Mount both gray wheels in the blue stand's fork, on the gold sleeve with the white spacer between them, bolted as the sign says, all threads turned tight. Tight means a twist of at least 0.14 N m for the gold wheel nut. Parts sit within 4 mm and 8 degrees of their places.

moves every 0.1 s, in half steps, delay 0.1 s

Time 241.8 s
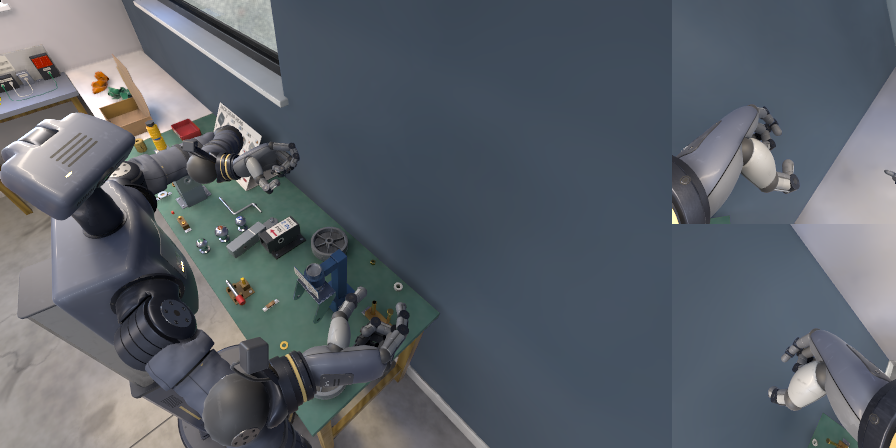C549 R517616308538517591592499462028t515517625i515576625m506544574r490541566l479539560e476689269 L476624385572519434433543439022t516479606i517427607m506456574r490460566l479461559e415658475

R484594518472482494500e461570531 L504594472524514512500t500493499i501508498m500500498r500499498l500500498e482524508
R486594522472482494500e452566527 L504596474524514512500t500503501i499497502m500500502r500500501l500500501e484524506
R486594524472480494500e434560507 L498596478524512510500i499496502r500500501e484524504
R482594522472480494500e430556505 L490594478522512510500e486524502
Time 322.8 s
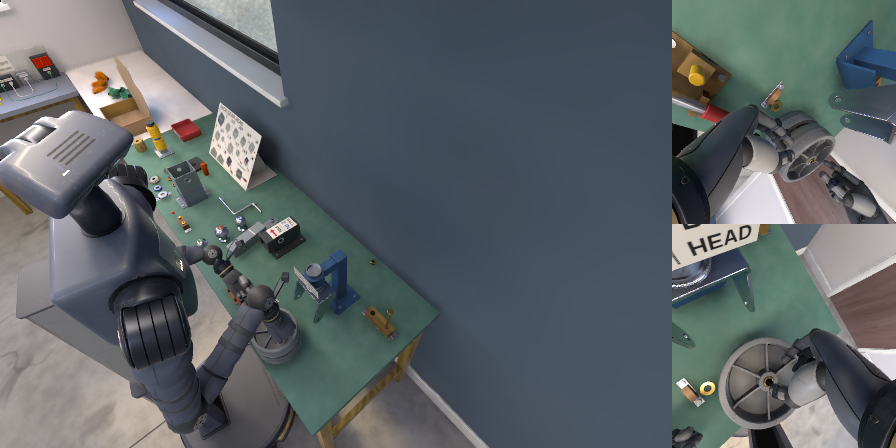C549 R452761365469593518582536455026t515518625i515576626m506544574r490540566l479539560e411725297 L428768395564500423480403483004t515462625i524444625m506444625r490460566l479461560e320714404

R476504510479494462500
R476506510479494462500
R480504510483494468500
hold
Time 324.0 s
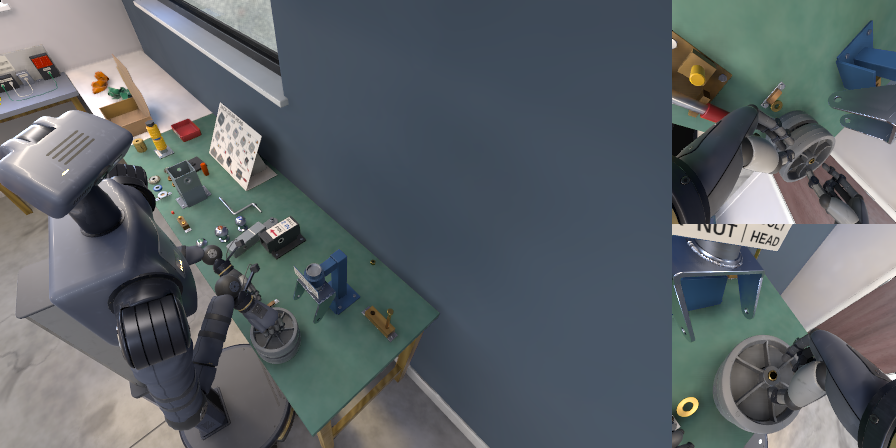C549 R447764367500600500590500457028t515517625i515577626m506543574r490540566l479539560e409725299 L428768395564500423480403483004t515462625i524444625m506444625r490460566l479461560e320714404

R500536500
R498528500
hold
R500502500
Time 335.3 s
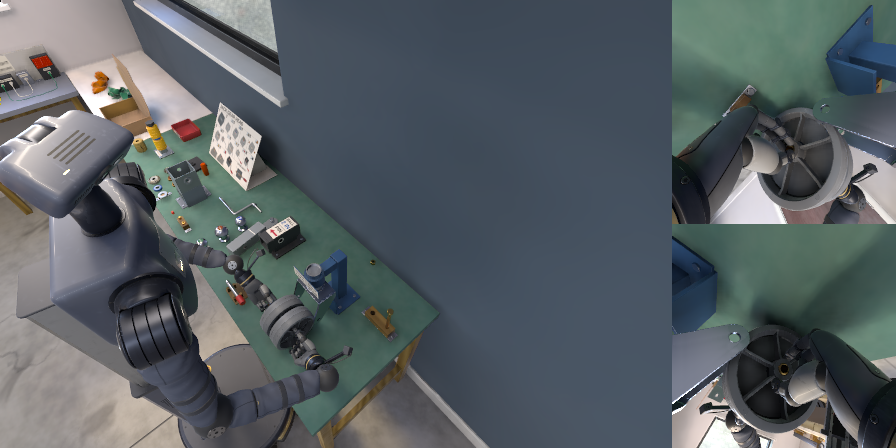C549 R465775367440490580494600507014t516530623i514572625m507545562r490543556l478542551e427725295 L446776390564500423480403484004t516463625i524444625m506444625r490460566l479461560e338719433

Le527484566
Le529484560
Le531484553
Le531486545
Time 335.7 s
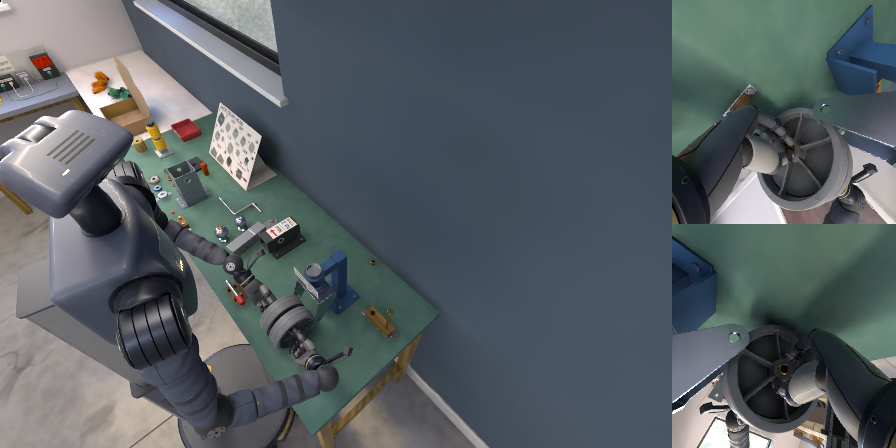C549 R465775367440490580494600507014t515530623i514572625m507545562r490543556l478542551e426725295 L446776390564500424480403484004t516463625i524444625m506444625r490460566l479461560e344715447

R500496506 L502500500e529488536
R508496512 L510498506t498500500e524492526
R514496518 L518498512e524496518
R518496522 L522500516e524496514
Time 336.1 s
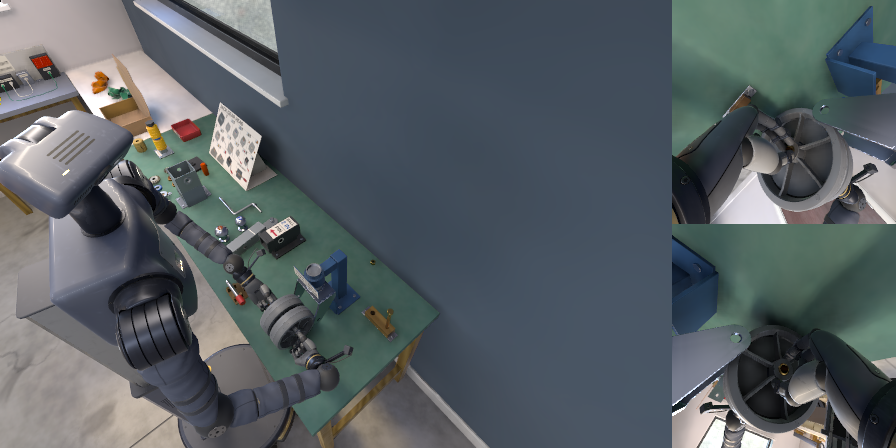C549 R466775368440490580494600507014t516530623i514572625m507545562r490543556l478542551e428725296 L447776391564500423480403484004t514463624i524444625m506444625r490460566l479461560e349713453

R518496522500502500500 L522500516e524496514
R518496522t501535483 L522500514e524496514
R516496522 L520500514t500499500e524494514
R518496522e522498512 L520498514e524494512
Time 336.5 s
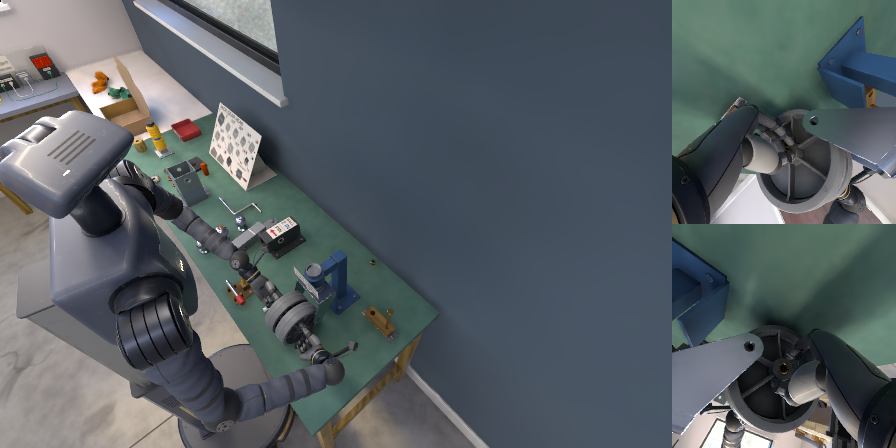C549 R470775371441491580494600506013t517530623i514572625m507545562r490543556l478542551e432725299 L452776395564500423480403484004t514462624i524444625m506444625r490460566l479461560e354712457

R516496520e522496504 L512500514500498500500t500501500e510496506
R512496514e518496498 L486500510500492500500e474502490
R506496506504502498500e510498494 L466500499500486500500
R504496504506502494500 L458502481500476500500
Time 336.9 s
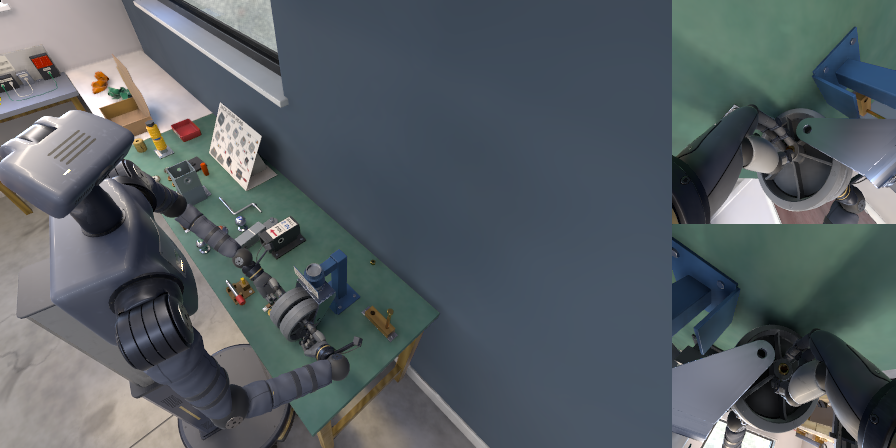C549 R474775374441491580493600507013t516530623i514573625m507545562r490543556l478542551e436725299 L452776397567500426481403483004t514463624i524444625m506444625r490460566l479461560e349712454

R504496504508500492500 L457502467500470498500e396534376
R506496504508500492500t500534484i509451476 L455504459500464500500t501499500e399522350
R508498508508500492500 L453504451500458500500
R510498510510500490500 L455508447500456500500
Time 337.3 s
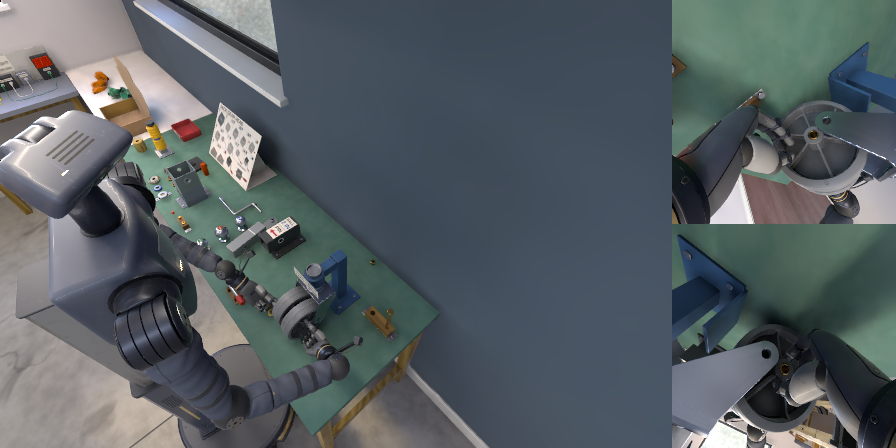C549 R475775375440491580499599511013t514531623i515573625m507545562r490543556l478542551e436725300 L443777390583499444485403479004t515463624i524444625m506444625r490460566l479461560e327717422

R510498508510500490500 L471506442502462500500
R508498508510500490500 L497504442502474500500
R508498508t505533485i508450475 L523502452500486500500
R508498508504502498500 L535500461
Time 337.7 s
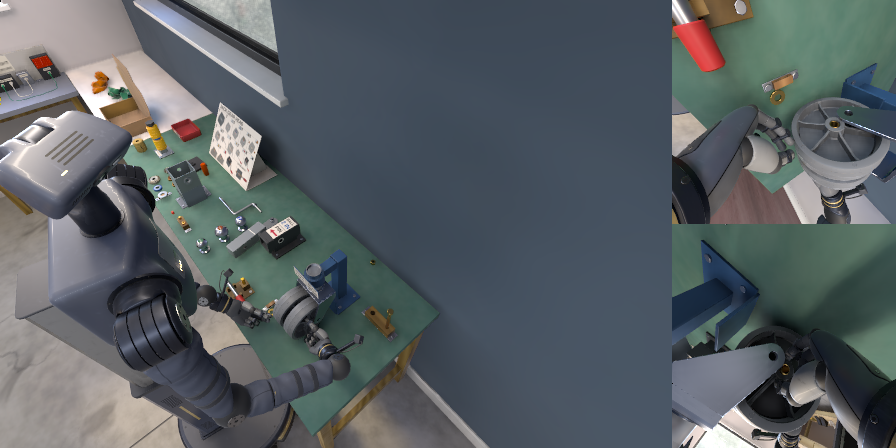C549 R476775376439490579506598517013t512531623i515573625m507545562r490543556l478542551e437725301 L439778379594500465491404475003t515462624i524444625m506444625r490460566l479461560e325714390

L537500465e533506465
Rt507533485 L528500472e526506480
L514498484
hold
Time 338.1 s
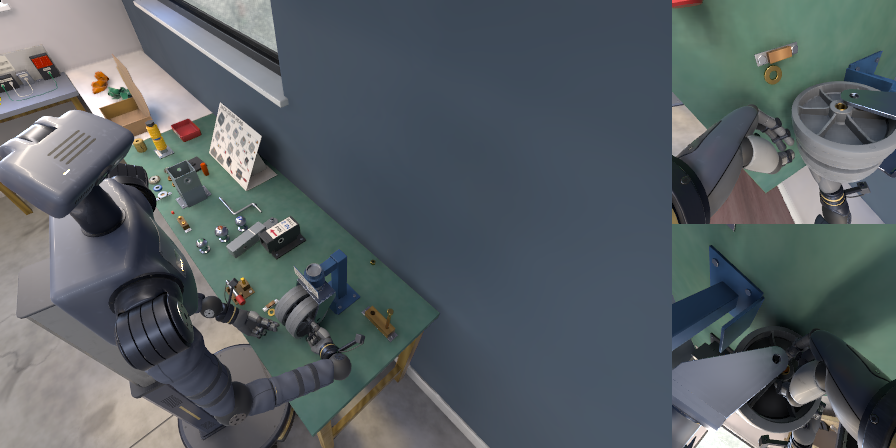C549 R477775377440490579507598518013t511531623i516573625m507545562r490543556l478542551e437725301 L446778372594500466491403476003t515462624i524444625m506444625r490460566l479461560e330715384

hold
Rt508533485i508450475
hold
hold
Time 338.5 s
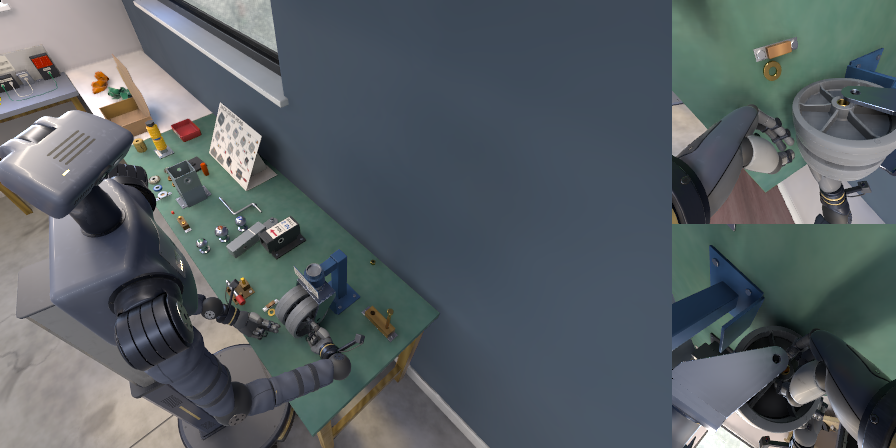C549 R477775377440490579507598518013t511531623i516573625m507545562r490543556l478542551e437725301 L446778372594500466491403476003t515462624i524444625m506444625r490460566l479461560e330715384

R498498498
R500498496
hold
hold
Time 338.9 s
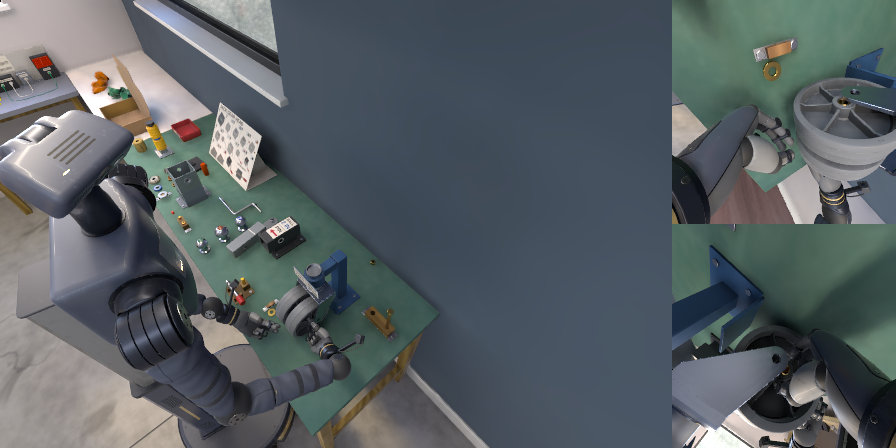C549 R477775377440490579507598518013t512531623i515573625m507545562r490543556l478542551e437725301 L446778372594500466491403476003t515462624i524444625m506444625r490460566l479461560e330715384

Rt508533485i509450476
hold
R500500500t507527489i507458483
Rt502511497i502483497
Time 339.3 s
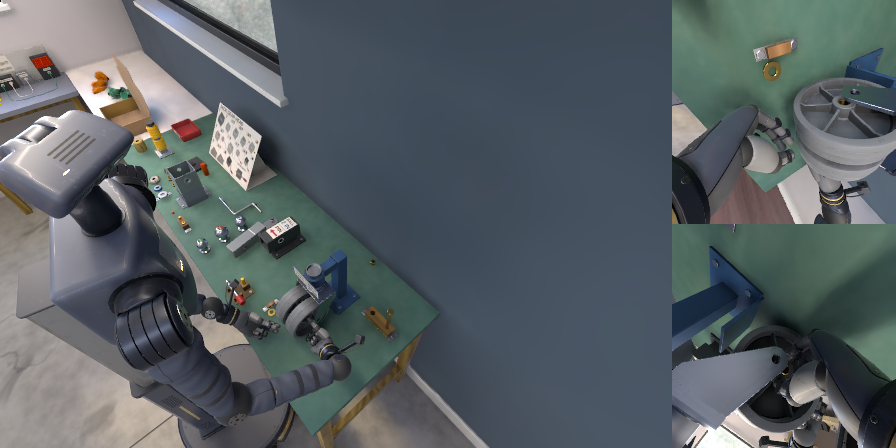C549 R478775377440490579507598518013t513531623i515573625m507545562r490543556l478542551e437725301 L446778372594500466491403476003t515462624i524444625m506444625r490460566l479461560e330715384

Rt499500500i500501500
Rt499499500i501503500
Rt499498500i500504500
Rt499497499i500503500
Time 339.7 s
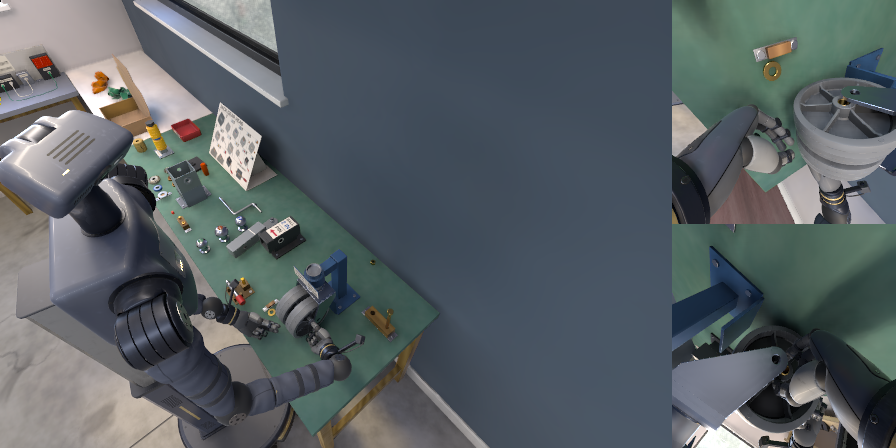C549 R478775377440489579507598519017t513528624i515576625m507545562r490543556l478542551e437725301 L446778372594500466491403476003t515462624i524444625m506444625r490460566l479461560e330715384

hold
Rt500494500i500501500m500499503r500499502l500499501
Rt502494501i500498500m500499507r500496504l501497503
Rt502495501i500496500m500499509r500499505l501498505
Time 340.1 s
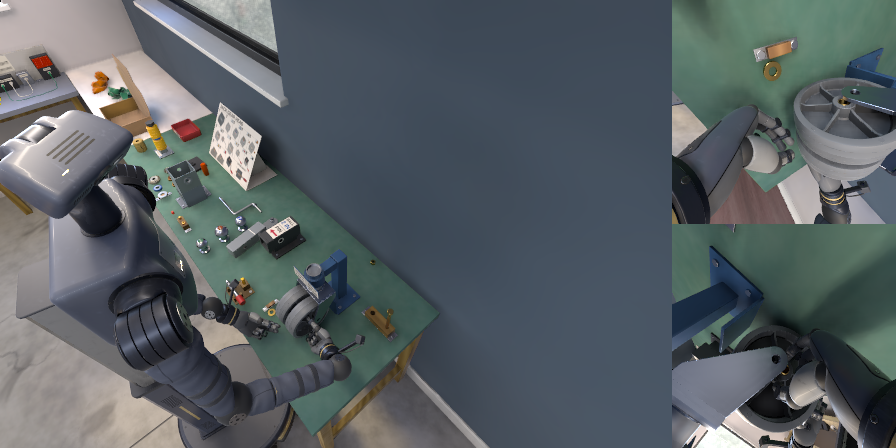C549 R478775377440489579507598519022t512524623i515578625m507544564r490543557l478541551e437725301 L446778372594500466491403476003t515462624i524444625m506444625r490460566l479461560e330715384

R500500498t502497501r500499503
R510500484m500500504r500500502l500500502
R523498466r500500502l500500502
R537490453r500500502 L504504504
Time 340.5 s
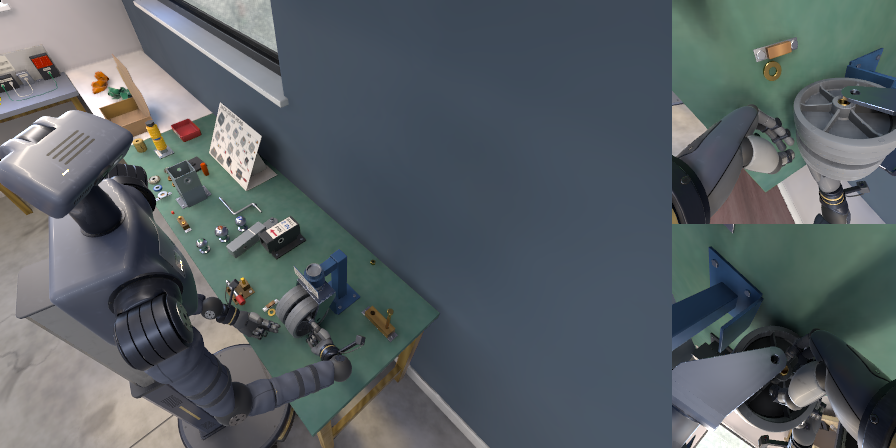C549 R479775375440489579507598519025t514520624i515576625m507543572r490541561l478539556e439724300 L446778372594500466491403476003t515462624i524444625m506444625r490460566l479461560e330715384

R545484449m500500501r500500502 L508506508
R547478451r500500502l501500502 L508504508
R543474459r500500502 L506498508
R526482476m500500501r500500502 L506494508
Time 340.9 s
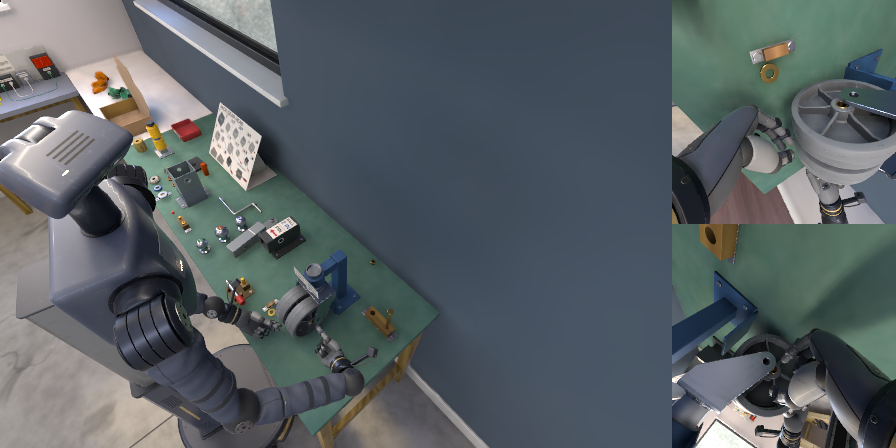C549 R489771364440489579507598519024t514519624i515574625m507543573r490541564l479539558e446721296 L448779373594500466491403476003t515462624i524444625m506444625r490460566l479461560e331716385

R508494492l500500501 L506492506
R500498500r500499501 L506492504
L506490506i500500501
L506490506
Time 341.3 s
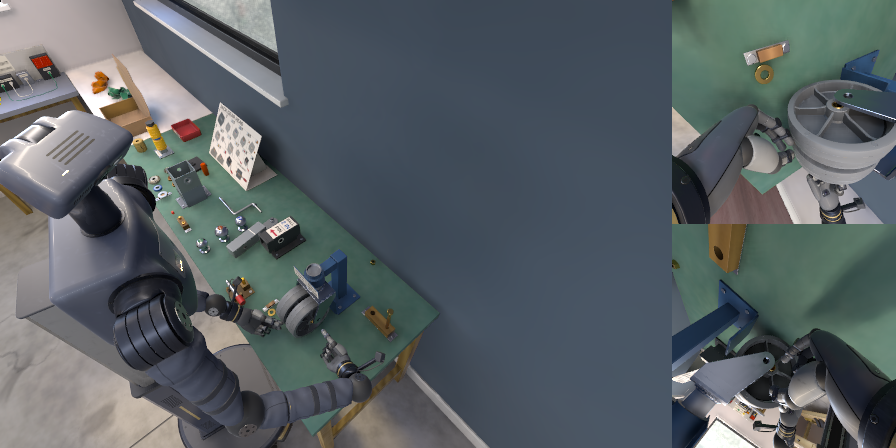C549 R491770362440489579507598519024t514519624i515574625m507543574r490540566l479539559e446721295 L449777375594500466491403476003t515462624i524444625m506444625r490460566l479461560e331716385

L506492504
L506492504
L506492504
L504492504
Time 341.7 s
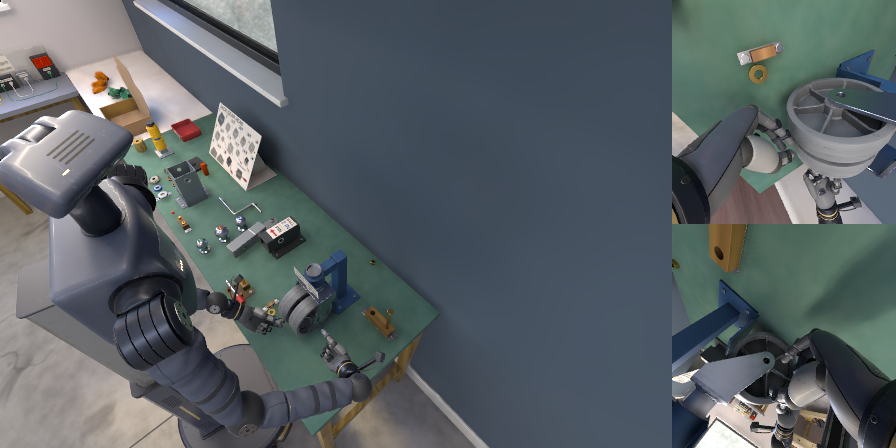C549 R491770362440489579507598519024t514519624i515574625m507543574r490540566l479539559e446721295 L450775376594500466491403476003t515462624i524444626m506444625r490460566l479461560e332716385

L504492506
L506492506
L506492506
L506492504
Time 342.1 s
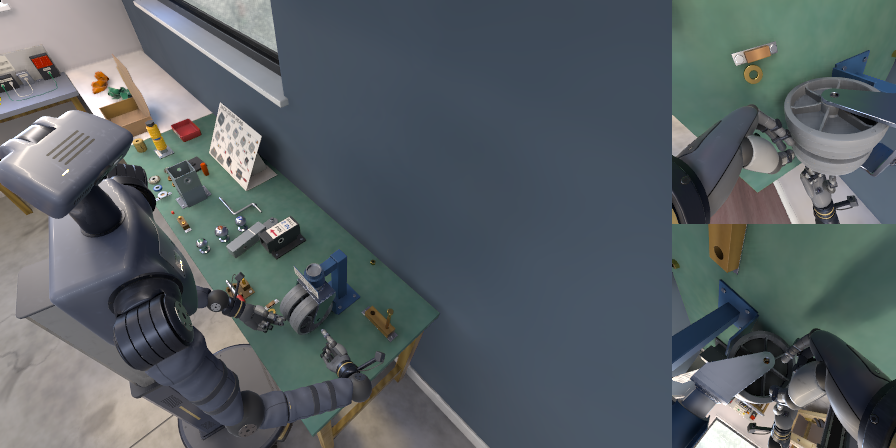C549 R491770362440489579507598519024t514519624i515574625m507543574r490540566l479539559e446721295 L452773377594500466491403476003t515462624i524444626m506444625r490460566l479461560e332716385

L506492504
hold
L500498502
hold
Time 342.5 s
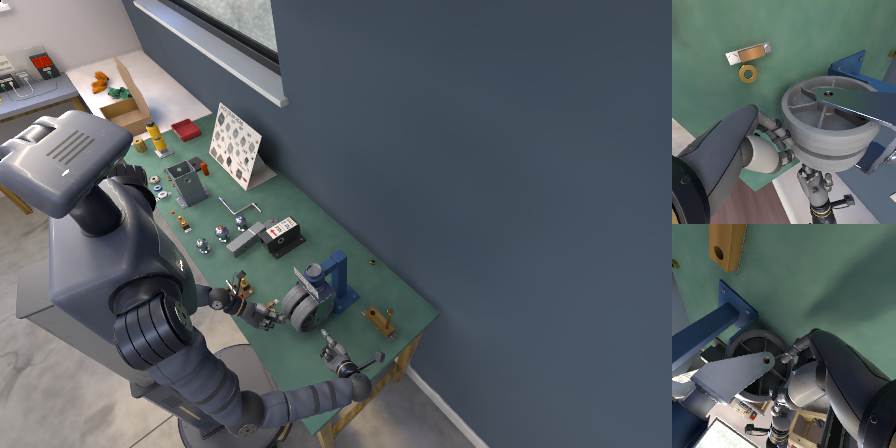C549 R491770362440489579507598519024t514519624i515574625m507543574r490540566l479539559e446721295 L453772377594500466491403476003t515462624i524444626m506444625r490460566l479461560e332716385

Li500500499
hold
hold
hold
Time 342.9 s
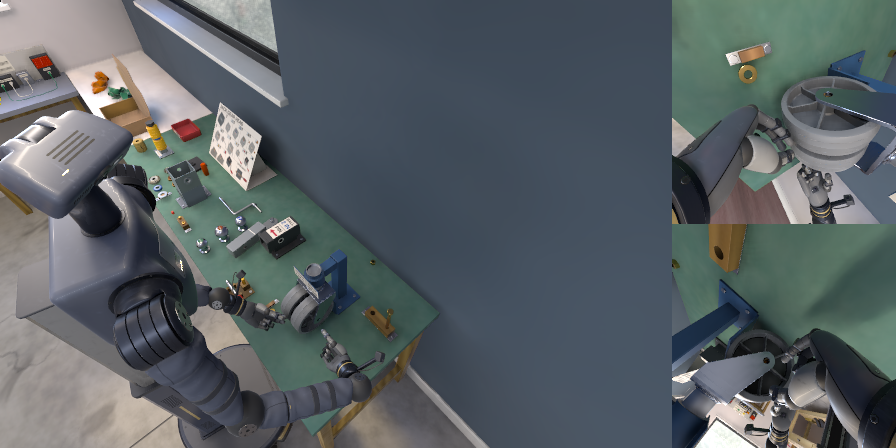C549 R491770362440489579507598519024t514519624i515574625m507543574r490540566l479539559e446721295 L453772378594500466491403476003t515462624i523445625m506444625r490460566l479461560e332716385

hold
L500498500
R500498500e496512494 Li500499501e496510498
Re494522490 Le492518494
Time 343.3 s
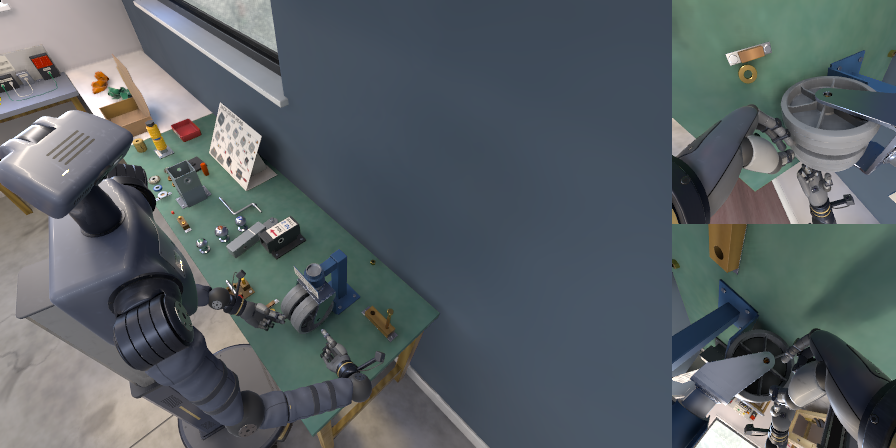C549 R491770362440489579507598519024t514519624i515574625m507543574r490540566l479539559e446722295 L453772378594500466491403476003t515462624i523444625m506444625r490460566l479461560e332717385

Re492528488 Le492520490
Re494530490 Le492522488
Re494534490 Le492526488
Re494536488 Le492528486
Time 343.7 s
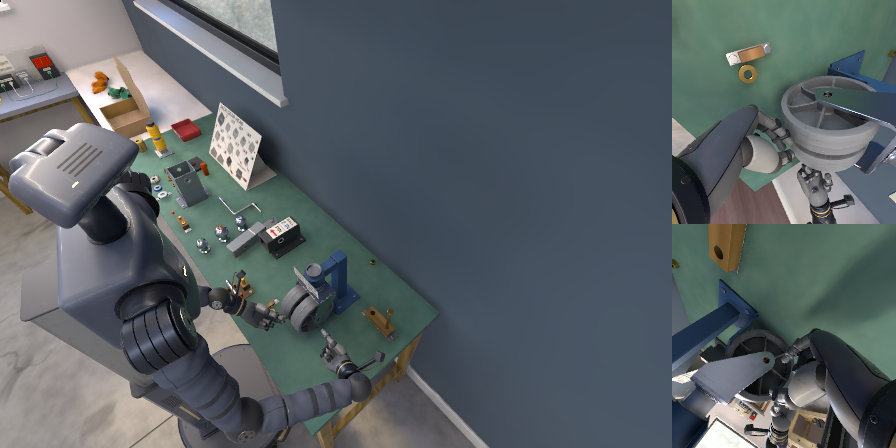C549 R491770362440489579507598518024t514519624i515574625m507543574r490540566l479539559e444729292 L453772378594500466491403476004t515462624i523444626m506444625r490460566l479461560e330722383

Re494538488 L500498500e492528484
Re496538490 Le492530484
Re496538490 Le494530486
Re498538492 Le494530486
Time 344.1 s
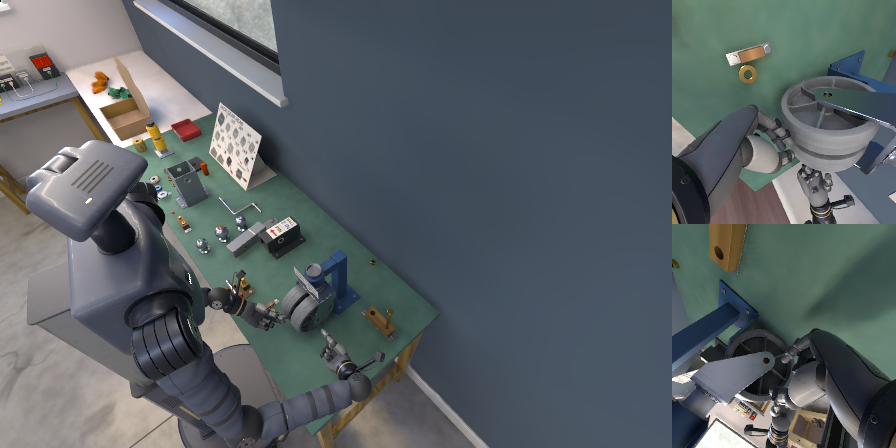C549 R491770362440489579507598518024t514519624i515574625m507543574r490540566l479539559e443737290 L453772378594500466491403476003t515462624i523444626m506444625r490460566l479461560e328729379

Re498538492 L500500500e496530486
Re500534494 Le496528488
R500500500e500528494 L500500500e498524490
Re502522496 Le500520492
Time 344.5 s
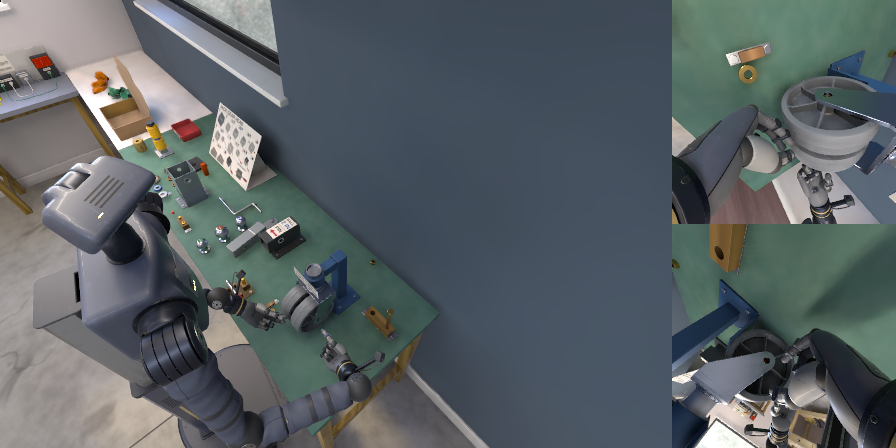C549 R491769362440489579507598518024t514519624i515574625m507543574r490540566l479539559e443745288 L452772378594500466491403476003t515462624i523444626m506444625r490460566l479461560e327735377

R500502500e502518498 Le500516494
Re500512498 L500502500
hold
hold
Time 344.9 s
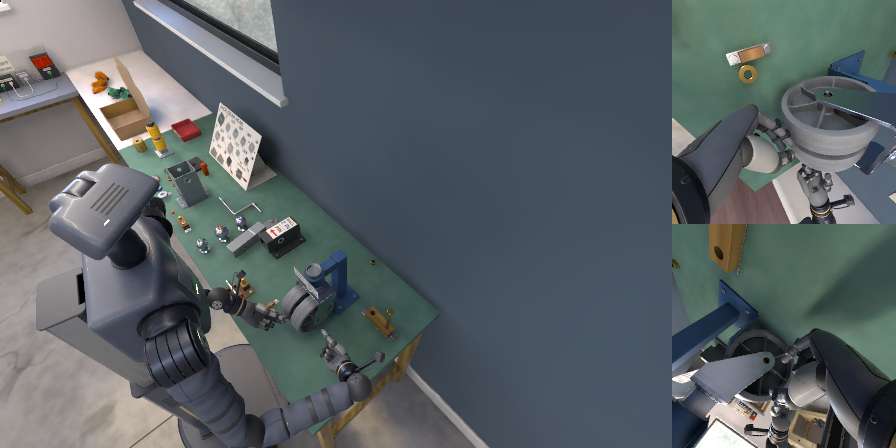C549 R491770362440489579507598519024t514519624i515574625m507543574r490540566l479539559e443748288 L453772378594500466491403476003t515462624i523444626m506444625r490460566l479461560e327737376

hold
Rt501498501i501503501m499500502
Rt500490502i501511502m499502516
Rt500479501i503521501m498520539 L500500500
Rt500474498i507525498m499543546
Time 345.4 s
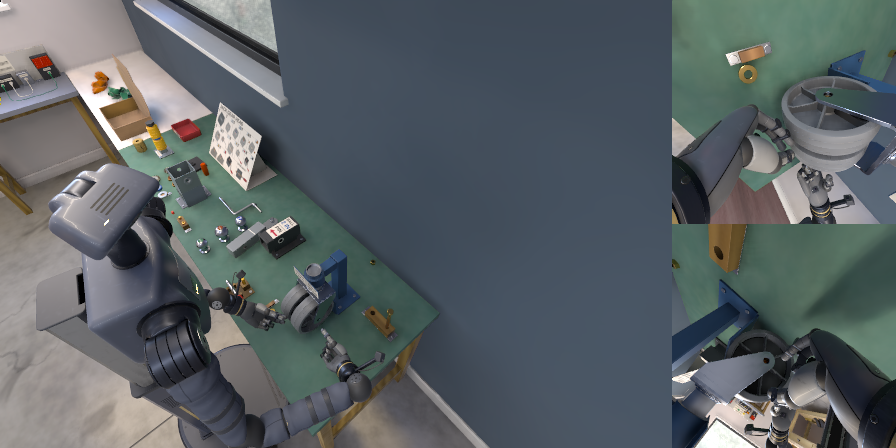C549 R491770362440489579507598519042t515509626i516587627m505546594r490540566l479539559e443748288 L453772378594500466491403476003t515462624i523444626m506444625r490460566l479461560e327737376

Rt501479497m499553532
Ri505510498m502541513
Rt500495499m502525501
hold
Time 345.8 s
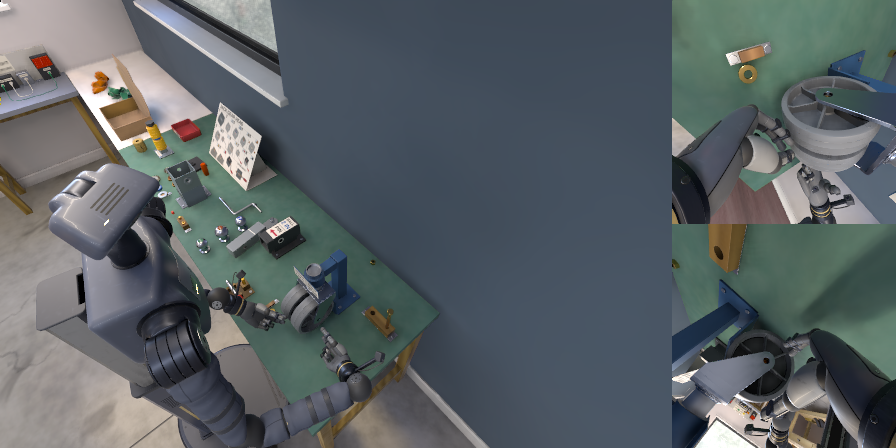C549 R491770362440489579507598519096t515488623i523606624m506604626r490540566l479539559e443748288 L453772378594500466491403476003t515462624i523444626m506444625r490460566l479461560e327737376

hold
R508498502498490476500t500501501i500499501m500499500
R514496504495482454500t500509501i500490501m500490500
R518494504493482448500t500511501i500488501m500488500
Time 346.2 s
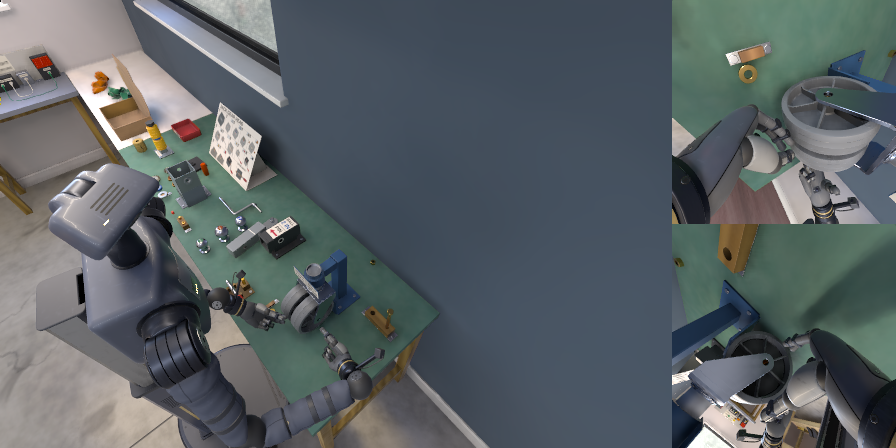C549 R492770362434501575522596518096t515490624i523602625m506603625r490540566l479539559e445747287 L453772378594500466491403476003t515462624i523444626m506444625r490460566l479461560e327737376

R516494504493482448500t500514501i501487500m500488500
R514494504493480448500i501489500m500488500
R514496504493480448500i500489500m500488500
R514494504493482448500t500503498i500488500m500488500
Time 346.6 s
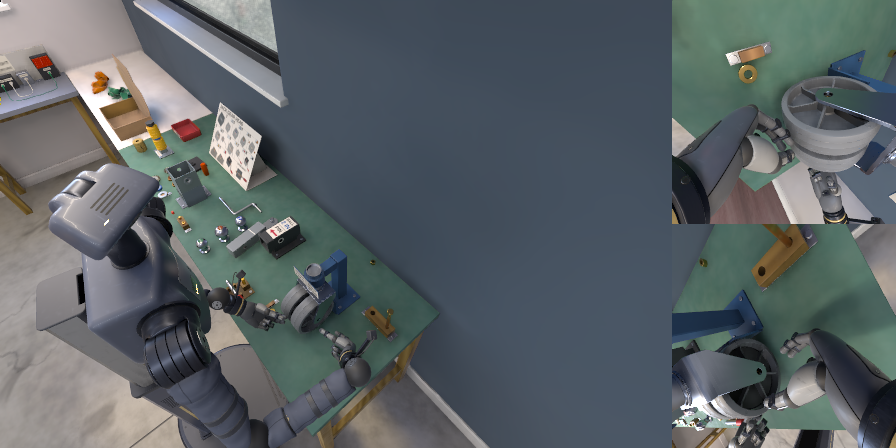C549 R496770362430533564556581519067t515504625i524585626m506586625r490540566l479539559e448745284 L453772378594500466491403476003t515462624i523444626m506444625r490460566l479461560e327737376

R512494504493482450500t500508499i500488500m500488500
R512496504493482450500t500510500i500488500m500488500
R512496506493480448500t500512500i500495500m500490500
R510496504495480448500t500511500i500495500m500495500
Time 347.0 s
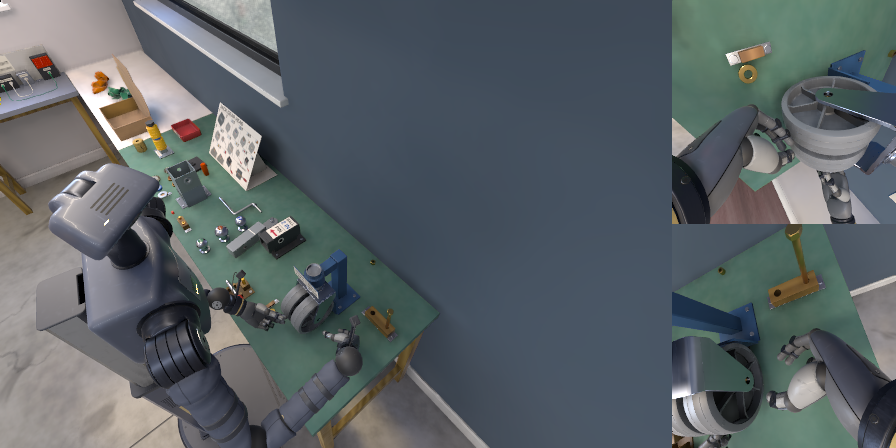C549 R499770363441562551580555526042t515514624i524572626m506572625r490540566l479539559e448743280 L453772378594500466491403476003t515462624i523444626m506444625r490460566l479461560e327737376

R510496504495482450500t500511500i500497500m500497500
R510498504493482448500t500503499i500495499m500496499
R508498504493482448500t501516496i499489497m500490496r500501498l500500498
R508498504495480450500t500502500i500499500m500499500r500500501l501500500
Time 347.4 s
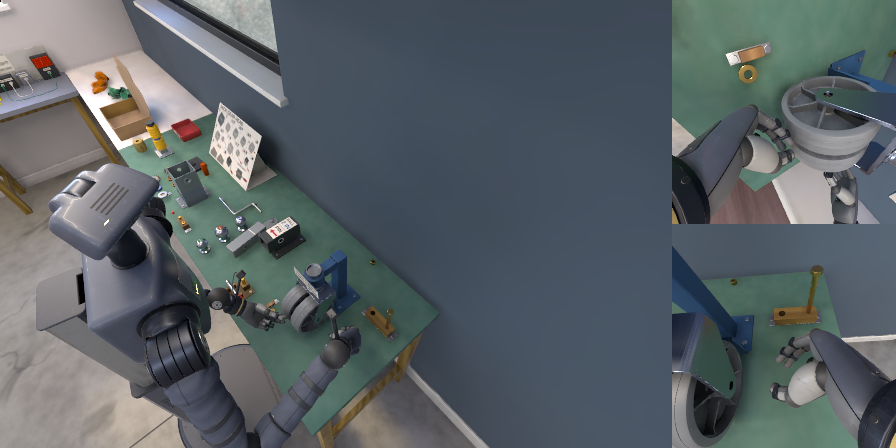C549 R502770363464584541591522537025t515525623i524565624m506565624r490540565l478539559e445742276 L453772378594500466491403476003t515462624i523444626m506444625r490460566l479461560e327737376

R508500504493480450500t501513497i499495499m500496499r500500499l500500499
R510500504493480448500t499495502i500506501m500505502r500500501l500500501
R508500504493480448500i500504501m500504501l500500501
R508500504491480450500
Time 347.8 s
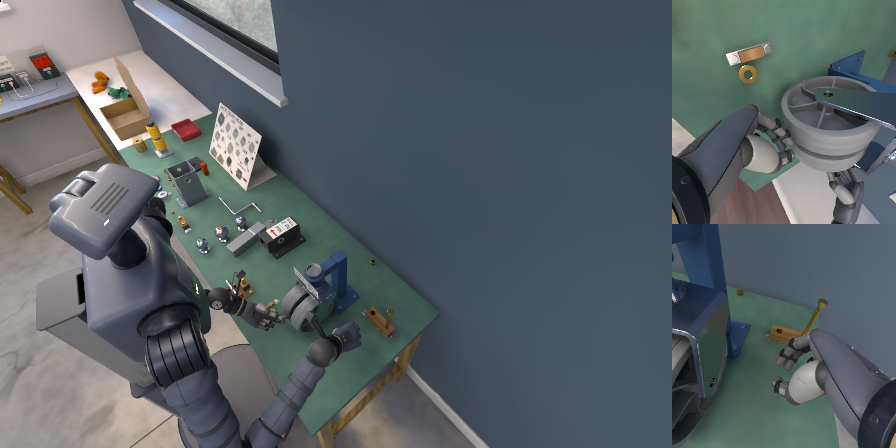C549 R506770364493594532585489551024t515528624i523567625m506567625r490540566l478539559e441741272 L453772378594500466491403476003t515462624i523444626m506444625r490460566l479461560e327737376

R508502504491480450500
R510502504491480450500
R510502504489478450500
R512504502489478450500
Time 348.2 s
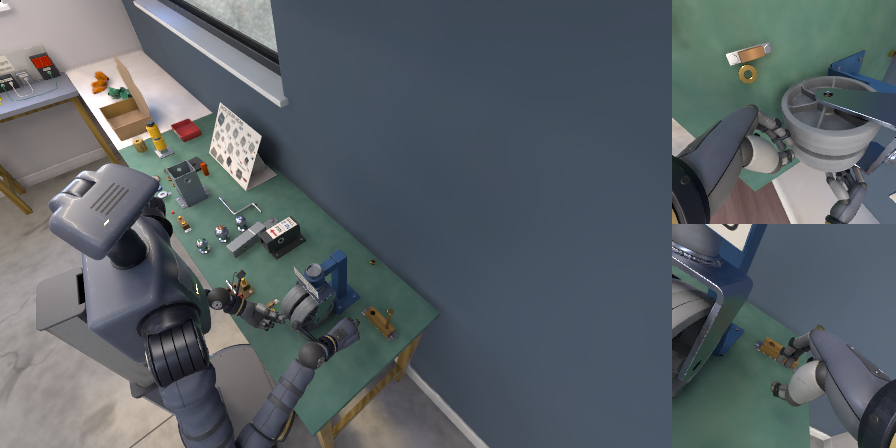C549 R509770364525593526566464565028t514525624i523568625m506568625r490540566l479539560e437740269 L453772378594500466491403476003t515462624i523444626m506444625r490460566l479461560e327737376

R512506502489478452500
R512504502487478452500
R512506502487478450500
R512506502487478450500
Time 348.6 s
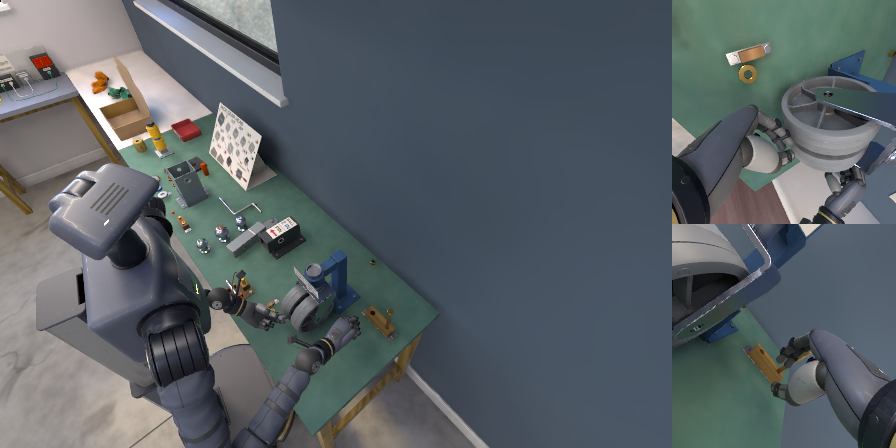C549 R513771365554580525537451579028t514525624i523568625m506568625r490540566l479539560e435739267 L453772378594500466491403476003t515462624i523444626m506444625r490460566l479461560e327737376

R514506502485480452500
R516506502485480452500
R516506502485478452500
R516508502483478452500
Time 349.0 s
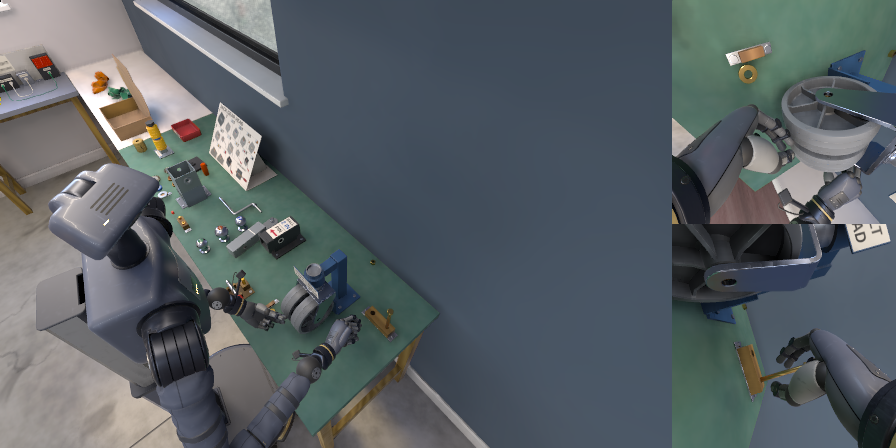C549 R517772365576558528505453588028t514525624i523568625m506568625r490540566l479539560e433740268 L453772378594500466491403476003t515462624i523444626m506444625r490460566l479461560e327737376

R518508502483478452500
R518506500483478452500
R520506500483480452500
R520508500483480452500
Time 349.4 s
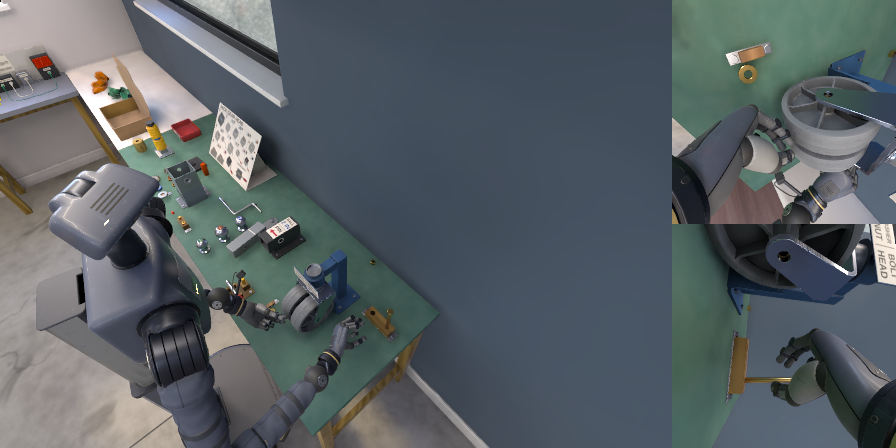C549 R522772365588531535475469592028t514525624i523568625m506568625r490540566l479539560e434742270 L453772378594500466491403476003t515462624i523444626m506444625r490460566l479461560e327737376

R520508502483478452500
R526506504483480454500
R530506505483482460500
R540504515487486470500
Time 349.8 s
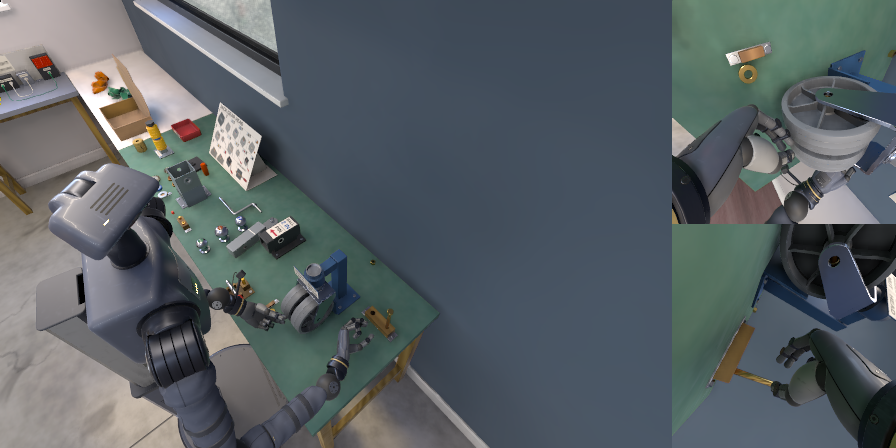C549 R527773367588506547454493588028t514525624i523568625m506568625r490540566l479539560e439743275 L453772378594500466491403476003t515462624i523444626m506444625r490460566l479461560e327737376

R546502521494490482500
R530500515498496492500
hold
R498500500
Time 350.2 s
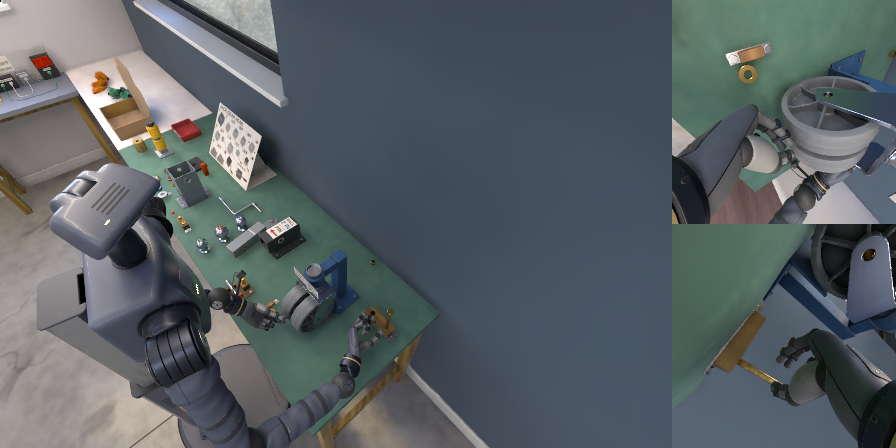C549 R533773370586499550450500586028t514525624i523568625m506568625r490540566l479539560e445744280 L453772378594500466491403476003t515462624i523444625m506444625r490460566l479461560e327737376

hold
R502500502
R516498510
R528496518
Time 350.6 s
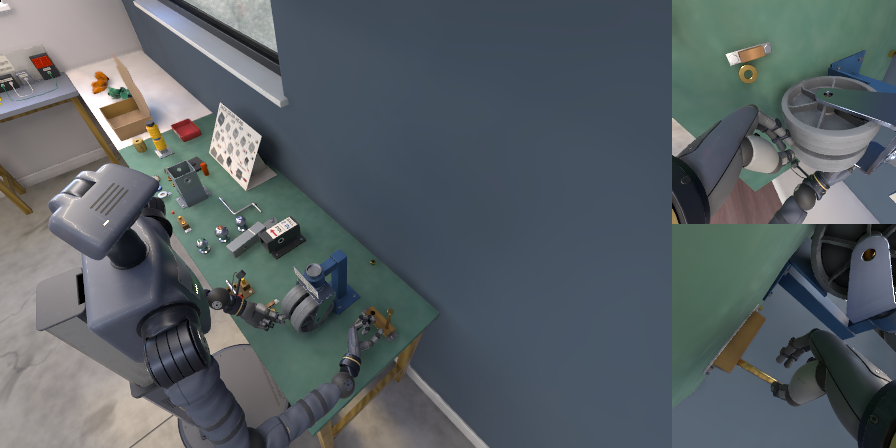C549 R535773371587499550450500587028t514525624i523568625m506568625r490540566l479539560e446744281 L453772378594500466491403476003t515462624i523444626m506444625r490460566l479461560e327737376

R530496519
R528498518
R526498516
R522498514
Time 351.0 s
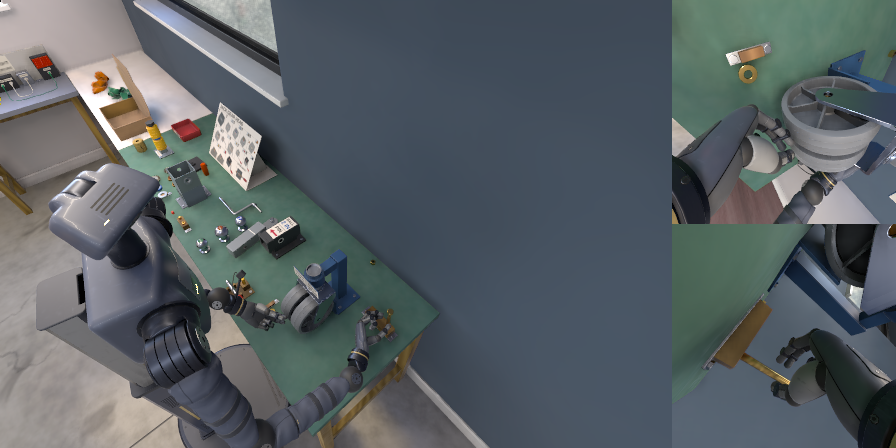C549 R541772375587499550450500587028t514525624i523568625m506568625r490540566l479539560e452744286 L453772378594500466491403476003t515462624i523444626m506444625r490460566l479461560e327737376

R512500508
hold
hold
R500498500
Rt501505500i500495500m500496500
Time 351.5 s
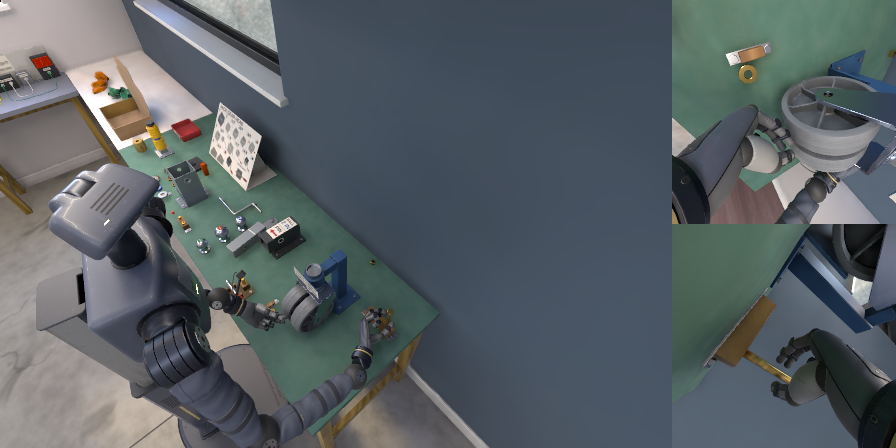C549 R543772376587500550450500587028t514525624i523568625m506568625r490540566l479539560e453744287 L453772378594500466491403476003t515462624i523444626m506444625r490460566l479461560e327737376

Rt501506500
Rt500506500i500494500m500495500
Rt500505500i500494500m500495500
Rt500504500i500494500m500495500
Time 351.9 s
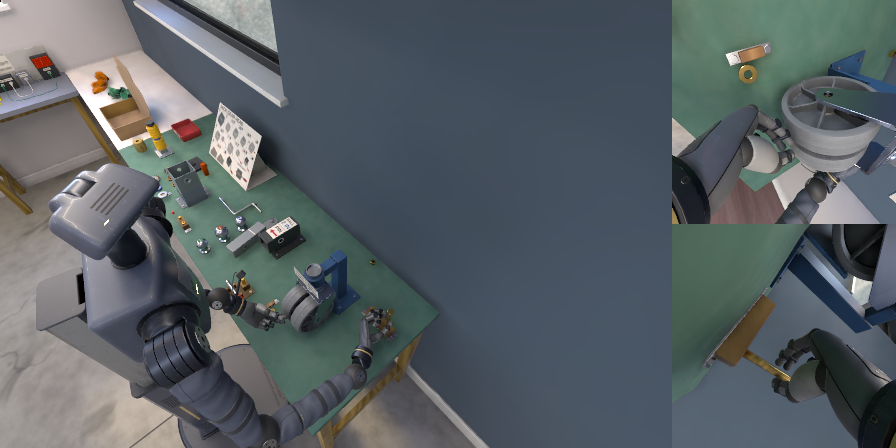C549 R543772376587500550450500587015t515532625i523561626m506563625r490540566l479539560e453744287 L453772378594500466491403476003t515462624i523444626m506444625r490460566l479461560e327737376

Rt500505500i500494500m500495500
Rt500505500i500494500m500495500
Rt500500499i500499499m500495500
Rt500503499i500497499m500499500
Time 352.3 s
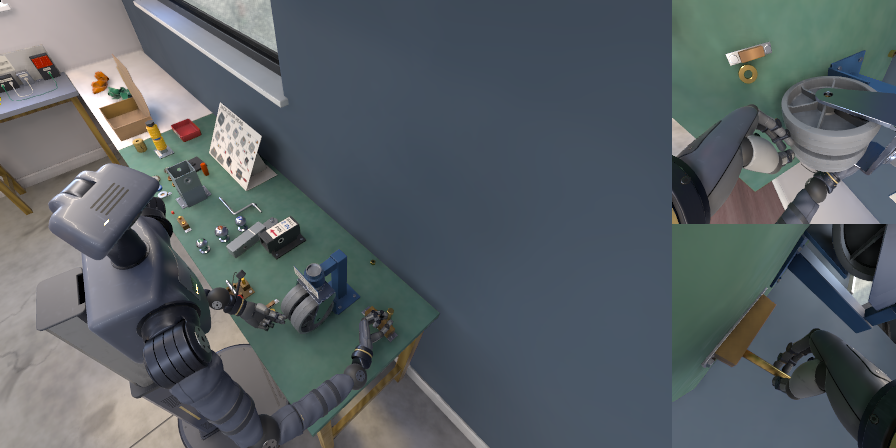C549 R543772376587500550450500587009t515533625i524557626m506558626r490540566l479539560e453744287 L453772378594500466491403476003t515462624i523444626m506444625r490460566l479461560e327737376

Rt501510497i499495498m500498498r500500499l500500499
Rt501517495i499492498m500496497r500500497l501500497
Rt502519494i498490497m499493497
R500498500t502517494m499493497r500500497l501501497
